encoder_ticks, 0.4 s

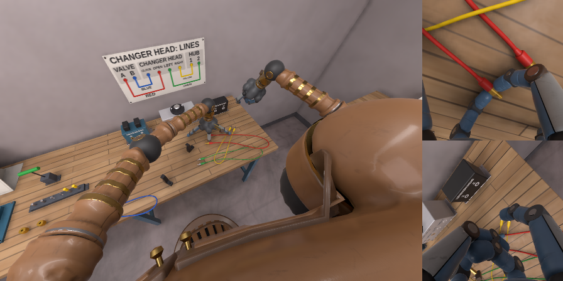R joints 89 71 -84 115 66 -76 -156, 656 -530 238, 47 5 -88, -88 2 -47, 0, tips 0 22 143, 30 0 179, 0 -23 108, -30 0 179. L joints -20 65 -77 45 64 -80 41, 665 -292 0, 0 -1 -100, -92 39 -1, 11, tips 0 15 163, 146 0 157, 0 -16 163, -146 0 157. Torso joints 394. Base. Camera 102 -37 808, 52 -25 -81, -44 -90 0
3055,2854,1092,3352,2800,1182,272,0,0,22,143,30,0,179,0,-23,108,-30,0,179,1819,2787,1171,2556,2771,1138,2515,11,0,15,163,146,0,157,0,-16,163,-146,0,157,394,0,0,2048

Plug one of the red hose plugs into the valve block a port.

3056,2854,1092,3354,2800,1182,273,0,0,35,124,30,0,179,0,-25,111,-30,0,179,1839,2805,1171,2607,2773,1098,2541,0,0,-2,149,138,0,165,0,11,140,-137,0,165,394,0,0,2048
